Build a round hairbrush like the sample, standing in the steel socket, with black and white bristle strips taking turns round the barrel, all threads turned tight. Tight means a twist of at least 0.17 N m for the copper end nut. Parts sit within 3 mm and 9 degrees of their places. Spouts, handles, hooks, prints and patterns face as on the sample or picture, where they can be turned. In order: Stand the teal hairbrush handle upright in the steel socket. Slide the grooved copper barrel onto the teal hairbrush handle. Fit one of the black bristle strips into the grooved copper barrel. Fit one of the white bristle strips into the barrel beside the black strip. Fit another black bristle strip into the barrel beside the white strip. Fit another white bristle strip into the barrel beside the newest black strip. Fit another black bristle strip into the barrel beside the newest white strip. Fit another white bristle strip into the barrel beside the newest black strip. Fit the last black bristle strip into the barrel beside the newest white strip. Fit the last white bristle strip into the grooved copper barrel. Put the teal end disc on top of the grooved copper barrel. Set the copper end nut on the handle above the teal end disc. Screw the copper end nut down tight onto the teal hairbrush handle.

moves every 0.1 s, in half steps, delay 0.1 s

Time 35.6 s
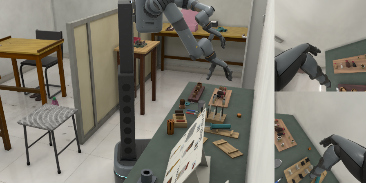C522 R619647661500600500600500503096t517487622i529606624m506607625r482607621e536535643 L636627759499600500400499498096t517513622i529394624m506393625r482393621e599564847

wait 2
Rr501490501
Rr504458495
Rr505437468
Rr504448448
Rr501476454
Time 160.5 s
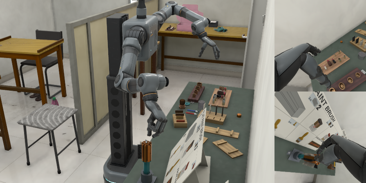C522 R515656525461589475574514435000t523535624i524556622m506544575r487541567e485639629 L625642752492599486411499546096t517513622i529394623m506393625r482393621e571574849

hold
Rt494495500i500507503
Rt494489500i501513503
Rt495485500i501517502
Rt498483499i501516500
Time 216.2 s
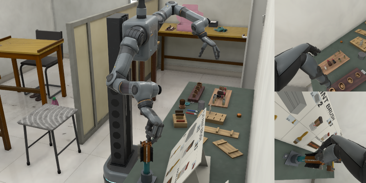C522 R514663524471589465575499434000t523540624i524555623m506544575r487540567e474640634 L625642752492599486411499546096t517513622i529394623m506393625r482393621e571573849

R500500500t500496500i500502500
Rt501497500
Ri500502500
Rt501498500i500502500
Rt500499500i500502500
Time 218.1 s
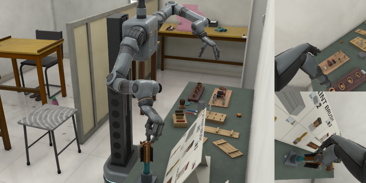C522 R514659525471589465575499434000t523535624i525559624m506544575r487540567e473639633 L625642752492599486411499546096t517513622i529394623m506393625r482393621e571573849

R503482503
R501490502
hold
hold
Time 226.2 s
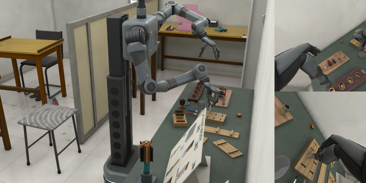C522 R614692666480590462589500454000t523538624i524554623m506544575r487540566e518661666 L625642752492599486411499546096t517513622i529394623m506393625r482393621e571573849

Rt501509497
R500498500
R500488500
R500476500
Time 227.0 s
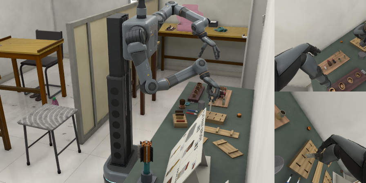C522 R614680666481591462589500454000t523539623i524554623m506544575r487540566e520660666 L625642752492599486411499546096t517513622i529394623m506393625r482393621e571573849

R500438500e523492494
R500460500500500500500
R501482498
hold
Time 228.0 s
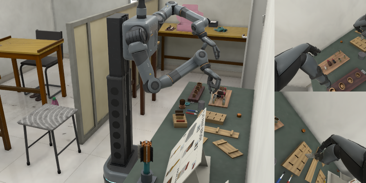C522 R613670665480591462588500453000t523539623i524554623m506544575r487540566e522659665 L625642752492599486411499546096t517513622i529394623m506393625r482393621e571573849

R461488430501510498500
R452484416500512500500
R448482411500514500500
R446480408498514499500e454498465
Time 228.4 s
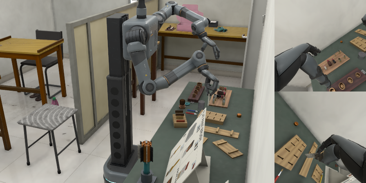C522 R605668652479591464585499448000t523539623i524554623m506544575r487540566e516660661 L625642752492599486411499546096t517513622i529394623m506393625r482393621e571573849

R446480410498512499500e454494465
R446480410498512499500
R445480412500514500500
R443480412500514500500
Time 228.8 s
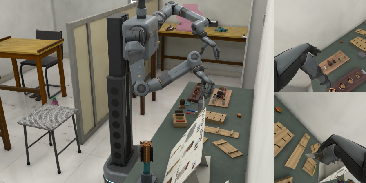C522 R591663629476591466579498438000t523539623i524554623m506544575r487540566e503658653 L625642752492599486411499546096t517513622i529394623m506393625r482393621e571573849

R443480412498514499500
R445478412498514499500
R445476412498514499500
R443476414498514499500e472486477
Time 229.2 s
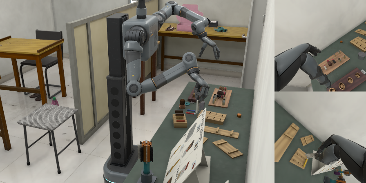C522 R579658610473591469572498430000t523539623i524554623m506544575r487540566e496657649 L625642752492599486411499546096t517513622i529394623m506393625r482393621e571573849

R443476414499514502500
R443474414499514502500
R443474414498514499500
R443474414498514499500
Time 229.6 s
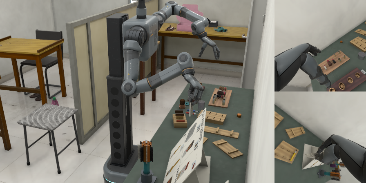C522 R566653590469591472564498423000t523539623i524554623m506544575r487540566e491654645 L625642752492599486411499546096t517513622i529394623m506393625r482393621e571574849

R443472414500516500500
R444470416500516500500
R444470416499516502500
R442470415499516502500e495472467
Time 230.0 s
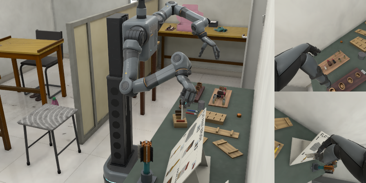C522 R553646572466591476554498416000t523539623i524554623m506544575r487540566e491650639 L625642752492599486411499546096t517513622i529394623m506393625r482393621e571574849

R442470415500518500500e496470465
R442470415500518500500
R442470415500520500500
R442470415500520500500
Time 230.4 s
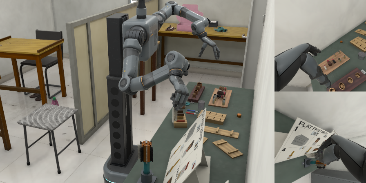C522 R540640553463591482542499409000t523539623i524554623m506544575r487540566e491643631 L625642752492599486411499546096t517513622i529394623m506393625r482393621e571574849

R444472416499522502500
R440476415499524502500
R440480415499526502500
R445492420499526502500
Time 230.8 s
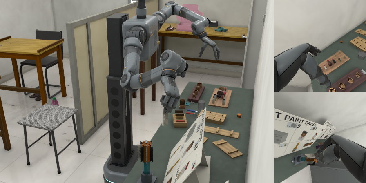C522 R528635537460591489528500404000t523539623i524554623m506544575r487540566e493636625 L625642752492599486411499546096t517513622i529394623m506393625r482393621e571573849

R448504430498524501500
R463518449495518503500
R476530468495512503500
R490534486498506501500
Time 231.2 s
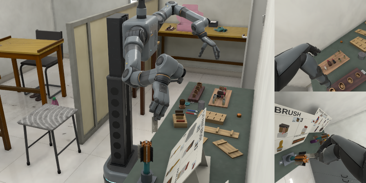C522 R517636521458591496509500400000t523539623i524554623m506544575r487540566e496627619 L625642752492599486411499546096t517513622i529394623m506393625r482393621e571573849

R497532497
R500518500
hold
hold
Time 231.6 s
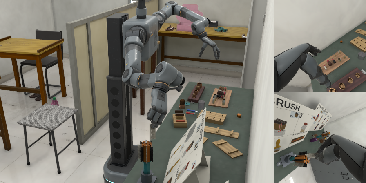C522 R516641520458590496508499400000t523539623i524554623m506544575r487540566e496629620 L625642752492599486411499546096t517513622i529394623m506393625r482393621e571573849

hold
hold
R502504499499504502500
R502508499499510504500
R503510497499512504500
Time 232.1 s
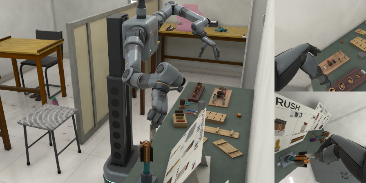C522 R516642520457590497506499400000t523539623i524554623m506544575r487540566e496629620 L625642752492599486411499546096t517513622i529394623m506393625r482393621e571574849

R503512497499512504500
R501512498499508504500
R500512500
R499512502
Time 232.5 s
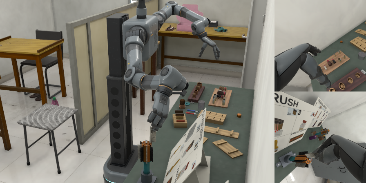C522 R516645519454589499498498400000t523539623i524554623m506544575r487540566e499628619 L625642752492599486411499546096t517513622i529394623m506393625r482393621e571574849

R499510502
R500504500
hold
R500500500
hold
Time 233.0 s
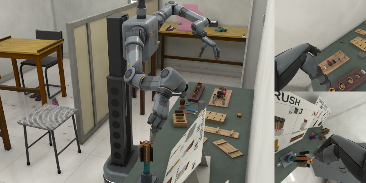C522 R516646519454589499499498400000t523539623i524554623m506544575r487540566e499629620 L625642752492599486411499546096t517513622i529394623m506393625r482393621e571574849

hold
R500508500501498498500
R498516501501492498500
R497522503501486498500e474514511
R498524506501480498500
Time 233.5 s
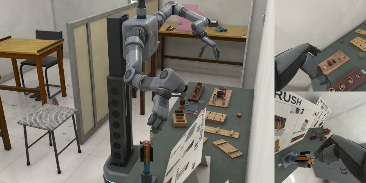C522 R516648519455589497503499400000t523539623i524554623m506544575r487540566e496631621 L625642752492599486411499546096t517513622i529394623m506393625r482393621e571573849

R498520506500478500500
R498518506500480500500
R498518506500482500500
R498518506500482500500
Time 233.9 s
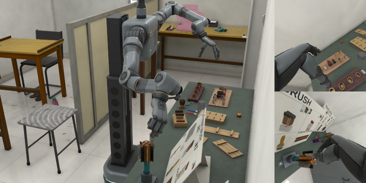C522 R516653520456589491518499402000t523539623i524554623m506544575r487540566e490634624 L625642752492599486411499546096t517513622i529394623m506393625r482393621e571573849

R498516506500480500500
R498518506500480500500
R496518505500482500500
R496518505501482498500
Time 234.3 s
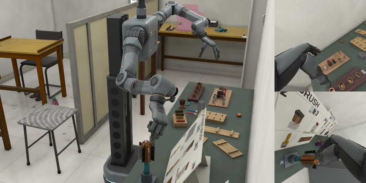C522 R516656521457589485531499405000t523539623i524554623m506544575r487540566e487637627 L625642752492599486411499546096t517513622i529394623m506393625r482393621e571573849

R498520506501478498500
R498520506500478500500
R497522503500484500500
R498520501500492500500
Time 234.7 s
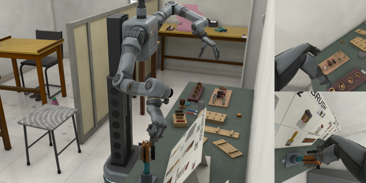C522 R515661522461589478547499412000t523539623i524554623m506544575r487540566e481639630 L625642752492599486411499546096t517513622i529394623m506393625r482393621e571573849

R499514502
hold
R500500500
hold
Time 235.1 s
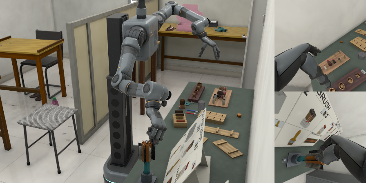C522 R515664522461589477549499413000t523539623i524554623m506544575r487540566e481640631 L625642752492599486411499546096t517513622i529394623m506393625r482393621e571573849

Rt499494501i500502500
Rt500495500
Ri500502500
Rt500497500i500502500
Rt500499500i500503500
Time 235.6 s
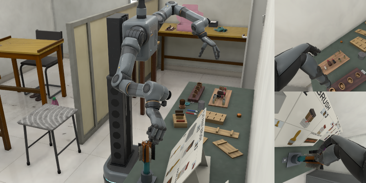C522 R515664522461589477549499413000t523535624i524556623m506544575r487540566e481640631 L625642752492599486411499546096t517513622i529394623m506393625r482393621e571573849

Ri500502501
Rt500501500i500500501
Ri500498500
Ri500499500
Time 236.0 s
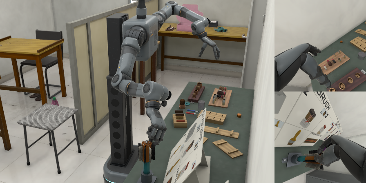C522 R515664522461589477549499413001t523534624i525559624m506544575r487540566e481640631 L625642752492599486411499546096t517513622i529394623m506393625r482393621e571573849

hold
hold
R502494501
R504486501
R505474504
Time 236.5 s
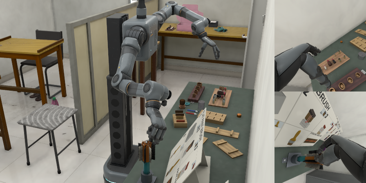C522 R515662522461589477549499413000t523535624i524558624m506544575r487540566e481639630 L625642752492599486411499546096t517513622i529394623m506393625r482393621e571573849

R506468506
R507472504
R506482502
R502492501
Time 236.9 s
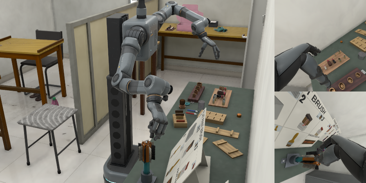C522 R517657523461589477549499413000t523535624i524558624m506544575r487540566e482638629 L625642752492599486411499546096t517513622i529394623m506393625r482393621e571573849

hold
hold
Rt500499500i500503501
Rt498489503i501513504
Rt497476503i503527504
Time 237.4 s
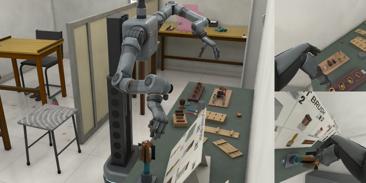C522 R517656523461589477549499413001t523534624i525559624m506544575r487540566e482638629 L625642752492599486411499546096t517513622i529394623m506393625r482393621e571573849

Rt495463500i503537500
Rt496468497i503530497
Rt497475495i502521496
Rt498486496i501511497
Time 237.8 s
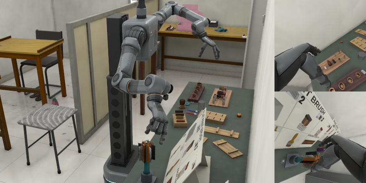C522 R517656523461589477549499413061t518495624i528600625m506544575r487540566e482638629 L625642752492599486411499546096t517513622i529394623m506393625r482393621e571573849

Rt499492498i500505499
hold
hold
hold
